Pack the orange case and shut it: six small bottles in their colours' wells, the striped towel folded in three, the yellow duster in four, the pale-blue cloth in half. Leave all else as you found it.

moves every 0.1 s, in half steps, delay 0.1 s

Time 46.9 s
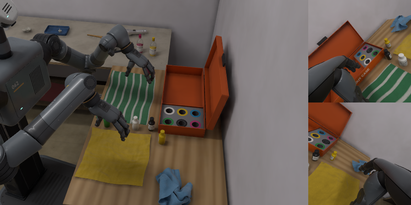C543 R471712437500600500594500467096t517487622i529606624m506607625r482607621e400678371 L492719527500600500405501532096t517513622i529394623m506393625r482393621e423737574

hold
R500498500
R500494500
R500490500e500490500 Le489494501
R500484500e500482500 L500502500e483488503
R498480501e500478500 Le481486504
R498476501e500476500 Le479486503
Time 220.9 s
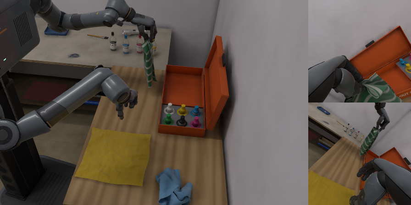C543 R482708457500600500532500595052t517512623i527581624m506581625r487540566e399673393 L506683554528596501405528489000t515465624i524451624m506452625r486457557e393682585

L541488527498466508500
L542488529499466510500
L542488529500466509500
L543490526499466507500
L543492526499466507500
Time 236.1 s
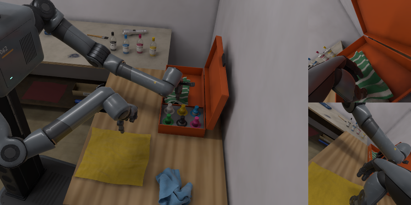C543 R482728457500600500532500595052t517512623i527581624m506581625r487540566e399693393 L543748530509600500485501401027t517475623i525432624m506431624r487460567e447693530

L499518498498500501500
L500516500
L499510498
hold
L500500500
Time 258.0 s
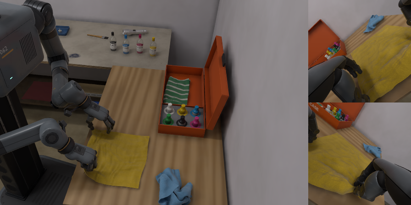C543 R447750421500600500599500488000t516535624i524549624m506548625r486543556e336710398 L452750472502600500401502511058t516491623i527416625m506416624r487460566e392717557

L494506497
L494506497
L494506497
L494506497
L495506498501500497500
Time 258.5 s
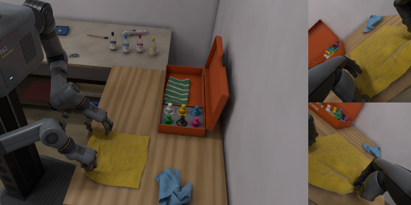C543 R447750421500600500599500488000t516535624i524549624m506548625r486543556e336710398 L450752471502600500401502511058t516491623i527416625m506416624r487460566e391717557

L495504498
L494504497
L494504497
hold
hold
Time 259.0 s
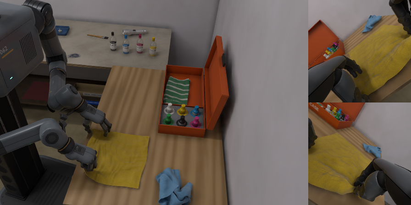C543 R447750421500600500599500488000t516535624i524549624m506548625r486543556e336710398 L449753470504600500401504511058t516491623i527416625m506416624r487460566e390717557

L500504500
L500506500
L500506500
L500508500
L501510502e507498508
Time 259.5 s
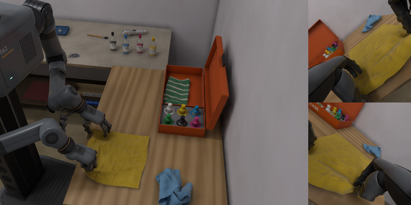C543 R447750421500600500599500488000t516535624i524549624m506548625r486543556e336710398 L448754470504600500401503511058t516491623i527416625m506416624r487460566e390717557

L499510503
L500508500
L499506498
hold
hold
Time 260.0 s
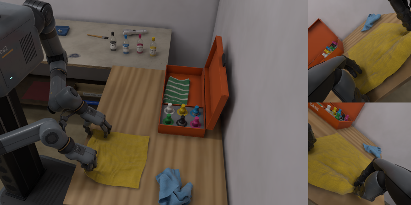C543 R447750421500600500599500488000t516535624i524549624m506548625r486543556e336710398 L448756470503600500401503511058t516491623i527416625m506416624r487460566e391717558

L502506499499500498500t501494500i500505500m500505500
L506506499
L509506500i500505500m500505500
L511506499i500505500m500505500
L511506499i500505500m500505500
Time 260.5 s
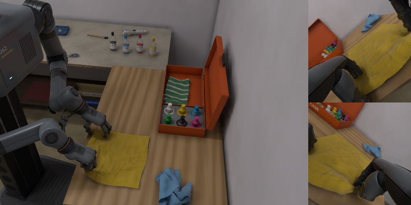C543 R447750421500600500599500488000t516535624i524549624m506548625r486543556e336710398 L449756470503600500401503511053t515490623i526421625m506421624r487460566e391717558

L510506501t502499500i500505500m500505500
L510506501i500505500m500505500
L510506501i500505500m500505500
L510506501i500505500m500505500
L509506500i500505500m500505500
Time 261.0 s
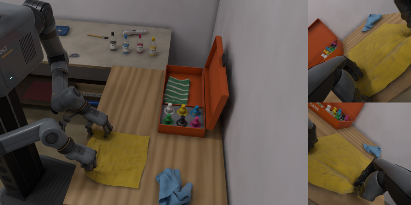C543 R447750421500600500599500488000t516535624i524549624m506548625r486543556e336710398 L452756470503600500401504511047t516493623i526429625m506429624r487460566e392717557

L509506500i500505500m500505500
L509506500i500505500m500505500
L512506500i500505500m500505500
L512506500i500505500m500505500
L510506501i500505500m500505500
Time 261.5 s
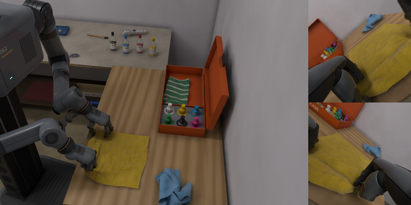C543 R447750421500600500599500488000t516535624i524549624m506548625r486543556e336710398 L454756470504600499401504511039t517493623i525438625m506437624r487460566e393717557

L510506501i500505500m500505500
Li500505500m500505500
Li500504500m500505500
Li500505500m500505500
Li500505500m500505500
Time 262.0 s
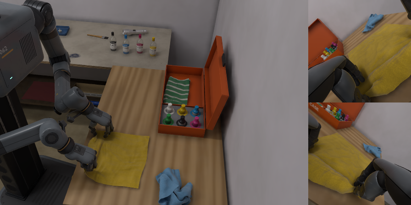C543 R447750421500600500599500488000t516535624i524549624m506548625r486543556e336710398 L455756469504600499401504511031t517492623i524445625m506445625r487460566e394717556

Li500505500m500505500
Li500505499m500505500
Lt500489500i500503499m500502499
Lt501480499i500506498m500504497r500500498
L500506500t501473497i499508497m500507496r500500497
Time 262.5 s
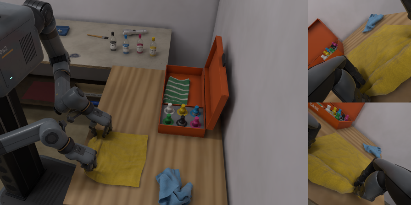C543 R447750421500600500599500488000t516535624i524549624m506548625r486543556e336710398 L455756469504600499401504511023t517491623i524452624m506452624r487460566e394717556

Lt502475496i499510496m500508496
Lt501482496m500507497r500500497
Lt501486496m500505498r500500497
Lt501486496
Lt501485496r500500497
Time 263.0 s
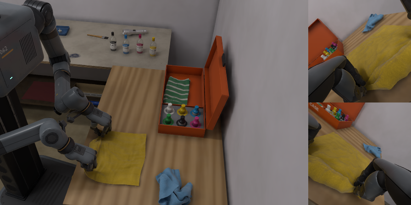C543 R447750421500600500599500488000t516535624i524549624m506548625r486543556e336710398 L455756469504600499401504511000t517471622i523456623m506458621r487460562e394717556

Lt501484496i499507497m500504498
Lt502475491i499512494m500508495r500499497
Lt503473490m500509494
L498502501i499513493
Lr500499499
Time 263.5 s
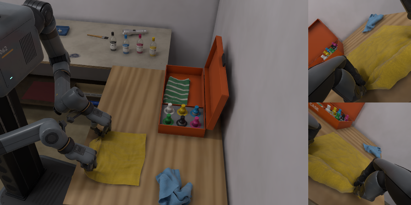C543 R447750421500600500599500488000t516535624i524549624m506548625r486543556e336710398 L455756469504600499401504511000t518470622i523455623m506459621r487459558e394717556

Lt503473490
L501502502r500499499
Lr500499499
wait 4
L501500502
L501496502501500502500
L500492500
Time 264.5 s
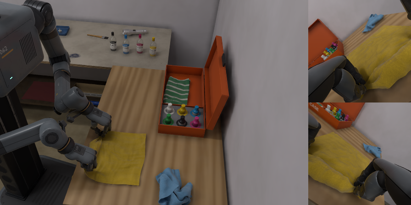C543 R447750421500600500599500488000t516535624i524549624m506548625r486543556e336710398 L455756470504600500401504511000t518468622i523454624m506459621r486457556e394717556

L502486499
L502484499501500502500
L502484499
L502486499499500503500
L502486499
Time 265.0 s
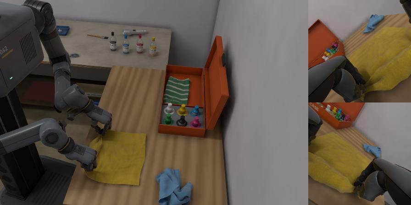C543 R447750421500600500599500488000t516535624i524549624m506548625r486543556e336710398 L456752470503600500401503511000t518467622i523453624m506460620r486457556e395718555

L502484499501500502500
L502484499501500502500
L502488499
L500492500
L500496500
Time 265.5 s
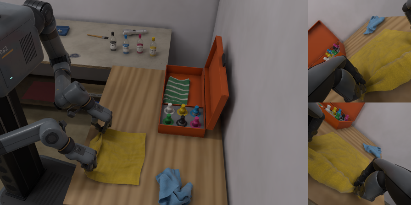C543 R447750421500600500599500488000t516535624i524549624m506548625r486543556e336710398 L456749469501600500401501511000t518467622i523453624m506460620r486457556e395718554

hold
hold
R504494500499500503500 L504496500499500503500
R511488499501500506500 L509492500501500506500
R518482499500500509500 L514486501500500509500
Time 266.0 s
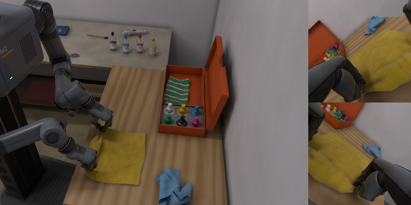C543 R447749421499600500599501488000t516535624i524549624m506548625r486543556e337710398 L456747469500600500401499511000t518467622i523453624m506460620r486457556e396718554

R521480497501500511500 L519484501501500511500
R526478497501500511500 L522484499501500511500
R526480497501500511500 L523486501501500511500
R529482498501498511500 L523488501501500511500e526498485
R530484497500498509500 L524488498500500509500
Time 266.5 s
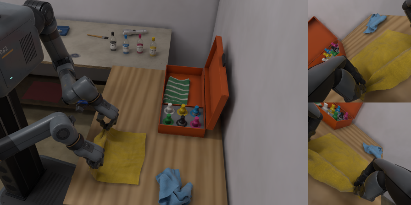C543 R453744420489599502599511488000t516535624i524549624m506548625r486543556e349711396 L461744470490599501401490511000t518467622i523453624m506460620r486457556e400718549

R532488496500500509500 L527490499500500509500
R532490496500500509500 L527492499500500509500
R532492496500500509500 L527494499502500508500
R532494496500500509500 L527496499500500509500
R532496496500500509500 L527498499500500509500
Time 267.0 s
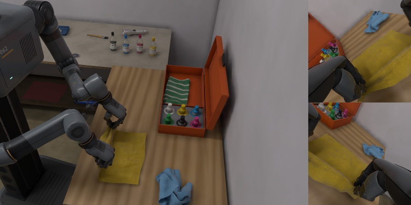C543 R462741419481598502597519489000t516535624i524549624m506548625r486543556e362711396 L468741469482598503402481511000t518467622i523453624m506460620r486457556e406718544

R535498496502500508500 L528500500500500509500
R535502496502500508500 L528502500502500508500
R533504497500500509500 L527504499502500508500m500506496
R532506496499500507500 L527506499500500509500t502476490
R532508496499500507500 L527506499499500507500
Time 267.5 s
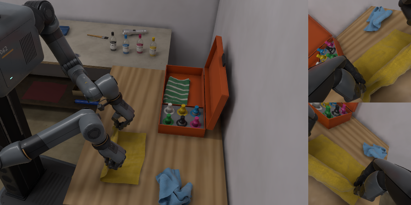C543 R471742417472596503595528489000t516535624i524549624m506548625r486543556e375709396 L475742469473596504404473511000t518466622i524452624m506462619r486457556e412716540

R532510496500500509500 L527508499499498507500e527490494
R530514497502500508500 L525510500500500509500e533488497
R530516497502500508500 L526512501500500509500e532486500
R529518498500500509500 L523514501500500509500e530486499
R526520497500500509500 L522514499500500509500e525488495
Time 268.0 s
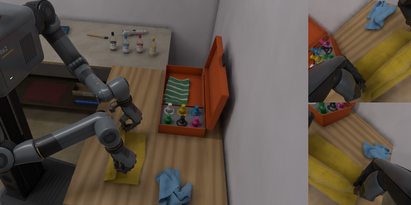C543 R479745416464593505593536489000t516535624i524549624m506548625r486543556e385706398 L482745468465594504407465511000t519465622i524452624m506462619r486457556e420713538

R523522496500500509500 L521516500500500509500
R523522496500500509500 L519518501500500509500
R521524497500500509500 L517520502500500509500
R517520497501500506500 L514516501502500508500
R511514499500500504500 L509512500501500506500
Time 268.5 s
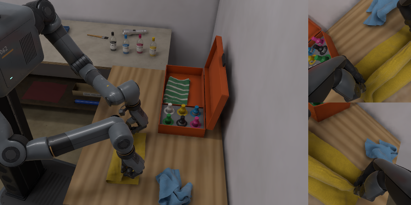C543 R485751415456590505589544489000t516535624i524549624m506548625r486543556e395702401 L487750468457590505411457511000t519465622i524451624m506464618r486457556e425711536

R504506500
R500502500
R499500498
R499500498 L500500500
hold
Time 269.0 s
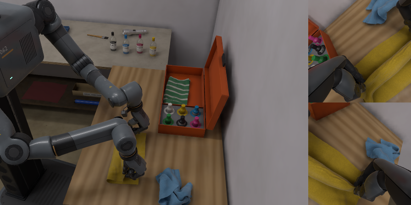C543 R486753415455589505588545489000t516535624i524549624m506548625r486543556e397701402 L488751468455589505411455511000t519464621i524451624m506464618r486457556e426710534

hold
hold
R500498500500500496500t503519493i499492497m500494496 L500500500500500496500t501482493i499514494m500499500r500500501
R501498502500500491500t502503498i501508501m500509500r500498504 L500500500500500491500t499498499i500495500m500481506r500502504
R500500500499500489500t501485500i502523502m500522501r500496507 L499500503498500488500t498517502i502475501m500466507r500501505
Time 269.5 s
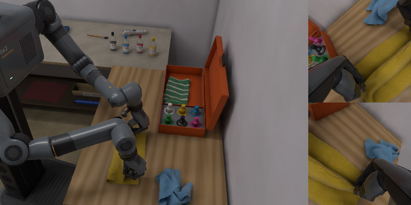C543 R486752415457590505590543489000t516535624i524549624m506548625r486543557e396701402 L488751468457590505410457511000t519464621i524451625m506462619r486457557e426710535

R500500500498500485500t501478500i503530500m500526501r500499507 L501498502498500485500t498526503i503470501m500458507r500503507
R500498500499500482500i502525498m500518499r500500506 L501498502499500482500t499524502i502476500m500473501r500502507
R500500500499500482500i501513498m500513499r500500504 L500500500499500482500t500512500i501487499m500486499r500501505
R500500500497500483500 L500502500497500483500
R500500500496500481500 L500502500497500483500
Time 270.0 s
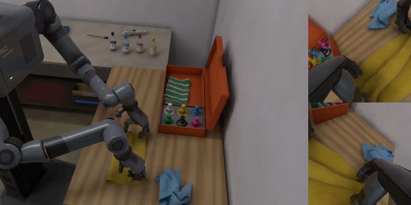C543 R487753415470595504595530489048t517514624i527580625m506577624r487540566e390704401 L489751468471596504405471511052t517488624i527420625m506419625r487460566e423712538

R498502501498500480500 L500504500499500482500
R498504501499500482500 L500504500499500482500
R500504500499500482500 L498504501497500483500
R500504500497500483500 L498502501496500481500
R497504499497502483500 L498504501498500480500
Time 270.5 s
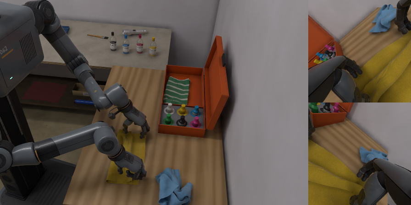C543 R487753415486599502598514489050t517513624i527580625m506580625r487540567e382708400 L490752468486599502402486511054t517489623i527418625m506418625r487460566e419714543

R498502501499502482500 L498504501499500482500
R500502500499500487500 L499504498498500488500
R500502500500500491500 L499502498498500492500
R500500500499500494500 L500502500500500496500
hold
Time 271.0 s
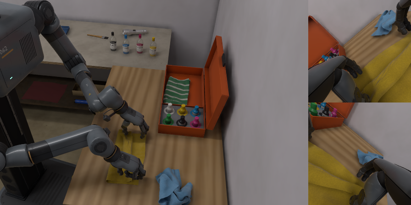C543 R487754415500600500599500488050t517513624i527580625m506580625r487540567e376710400 L490753468500600500401500511054t517489623i527418625m506418625r487460566e415715546

hold
hold
L498494501
R500502500501500497500 L494488501
R499502503501500493500 L486484496500500496500
R498502504500500491500 L481484490500500491500
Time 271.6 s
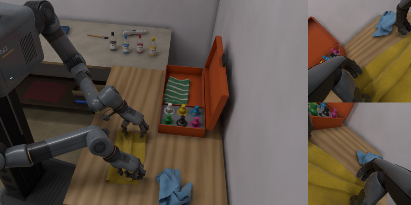C543 R487754415501600500599499488050t517513624i527580625m506580625r487540567e375711400 L489751468500600500401500511054t517489623i527418625m506418625r487460566e415715546

R497500502498500492500 L475490484498500488500
R497502502498500492500 L473498481498500485500
R499502503500500491500 L477506481500500484500e489504504
R499502503500500491500 L481510483498500485500
R499502503500500491500 L488516491
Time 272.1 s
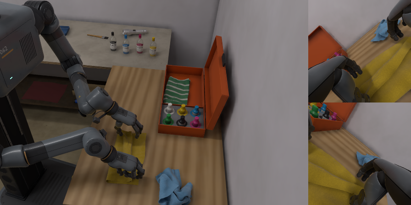C543 R487755416509600499599491488050t517513624i527580625m506580625r487540567e371712401 L484750464512599499401512511054t517489623i527418625m506418625r487460566e411716547

R498500504498500492500 L493520495
R498500501499500494500 L497518499
R498502501 L500512500
R500502500501500497500
L500502500
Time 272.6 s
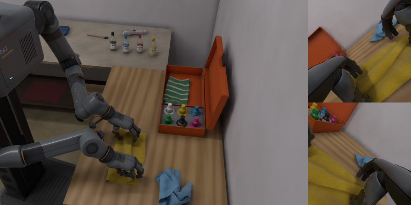C543 R487755416515599498598485489050t517513624i527580625m506580625r487540567e368713402 L482754463516599498402516511054t517489623i527418625m506418625r487460566e409717547

L500500500
hold
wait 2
R502500499 L504500500
R504500500 L509500500
R509500500e510494494 L513500499
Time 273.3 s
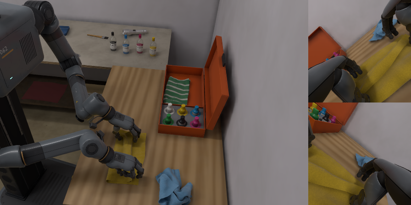C543 R487755416516599498598484489050t517513624i527580625m506580625r487540567e368713402 L483754463516599498402516511054t517489623i527418625m506418625r487460566e409717547

R511498499 L518500499
R511500499 L521500500
R511502499 L519500501
R512500500 L518498499
R512498500 L520498498
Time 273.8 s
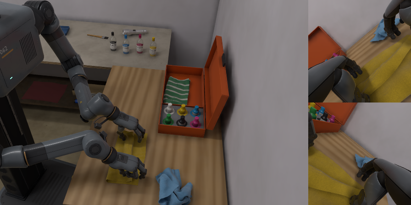C543 R490755416516599498598484489050t517513624i527580625m506580625r487540567e371712402 L487754462516599498402516511054t517489623i527418625m506418625r487460566e412716546

R509500500 L520500498
R511500499 L518500499
R511500499 L518500499
R511500499 L521500500
R511500499 L521500500
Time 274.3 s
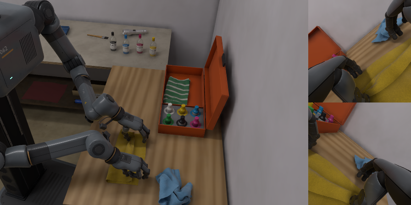C543 R493755415516599498598484489050t517513624i527580625m506580625r487540567e374712402 L493754462515599498402516511054t517489623i527418625m506418625r487460566e415715544

R512500500 L518498499
R511500499 L518498499
R511500499 L518500499
R509498500 L515500498
L511500499
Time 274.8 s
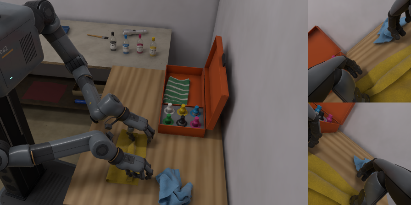C543 R496755415516599498598484489050t517513624i527580625m506580625r487540567e376711402 L498754462515599498402516511054t517489623i527418625m506418625r487460566e417714543

R502500499
hold
L500500500
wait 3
R500494500
R500488500
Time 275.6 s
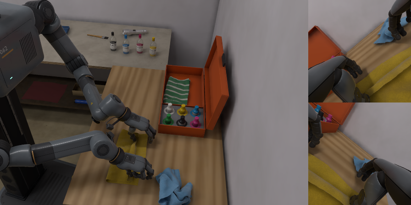C543 R497755415516599498598484489050t517513624i527580625m506580625r487540567e377711403 L499754461516599498402516511054t517489623i527418625m506418625r487460566e418714542

R498482501
R495480503
R488484511
R479492519
R473498522
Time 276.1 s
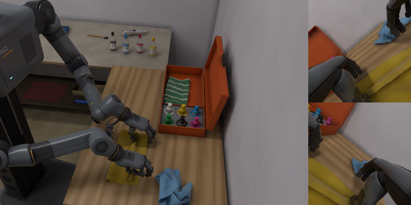C543 R496751416516599498598484489050t517513624i527580625m506580625r487540567e376711402 L499754461516599498402516511054t517489623i527418625m506418625r487460566e418714542

R473500522
R477506520
R484512516
R492516509
R498518501
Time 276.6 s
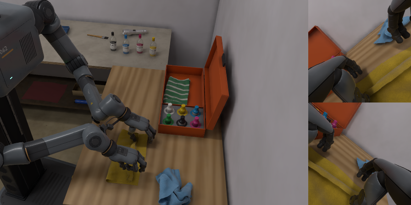C543 R489752422516599498598484489050t517513624i527580625m506580625r487540567e371713404 L499754461516599498402516511054t517489623i527418625m506418625r487460566e418714542

R499516498
R500512500
hold
hold
hold
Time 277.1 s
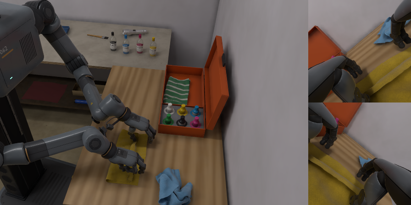C543 R489756422516599498598484489050t517513624i527580625m506580625r487540567e370714405 L499754461516599498402516511054t517489623i527418625m506418625r487460566e418714542

hold
hold
R499500498
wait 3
R503498498 L503498501
R508498498 L507498501
R512500498 L511500499e513496502
R517500497 L513500499
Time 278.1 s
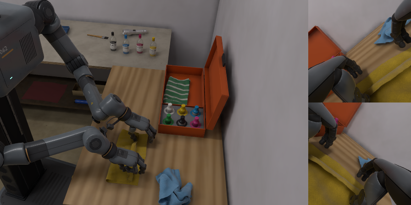C543 R490755421516599498598484489050t517513624i527580625m506580625r487540567e371713405 L499754462516599498402516511054t517489623i527418625m506418625r487460566e419714542

R519500496 L516500500
R517500497 L516500500
R517498497 L515500498
R517498497 L515500498
R517500497 L515498498
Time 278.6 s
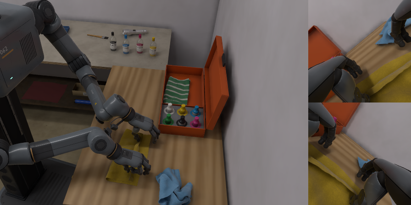C543 R494755421516599498598484489050t517513624i527580625m506580625r487540567e375713405 L503754461516599498402516511054t517489623i527418625m506418625r487460566e422713541

R519500496 L513498499
R519500496 L513500499
R517500497 L515500498
R517498497 L515498498
R517500497 L514500501
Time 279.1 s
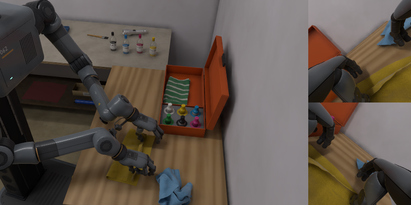C543 R499755420516599498598484489050t517513624i527580625m506580625r487540567e380711406 L507754461516599498402516511054t517489623i527418625m506418625r487460566e424712539

R515500498 L512500500
R511500499 L509500500
hold
hold
hold
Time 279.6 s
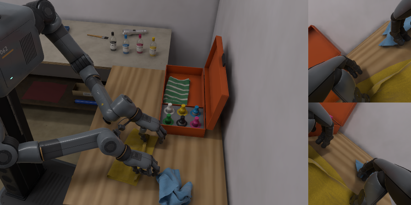C543 R503756419516599498598484489050t517513624i527580625m506580625r487540567e383710406 L510754461516599498402516511054t517489623i527418625m506418625r487460566e426711538

Lt500499500
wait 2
L500498500
L500496500
L504494500
L509494500
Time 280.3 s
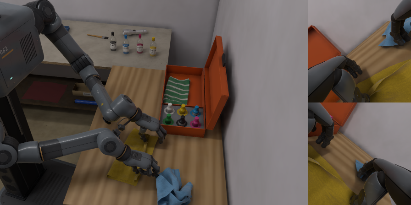C543 R502756419516599498598484489050t517513624i527580625m506580625r487540567e383710406 L510753461516599498402516511054t517488623i527418625m506418625r487460566e426711538

L512496498
L515498498
R500498500 L517500497
L518500499
L518500499
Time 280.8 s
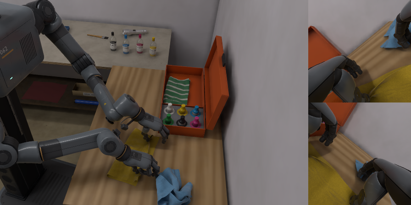C543 R502755419516599498598484489050t517513624i527580625m506580625r487540567e383710406 L514753460516599498402516511054t517488623i527418625m506418625r487460566e428710537

L518500499
R500498500 L518498499
R498496501 L515494498
R496486500 L511488499
R491478500 L508482498
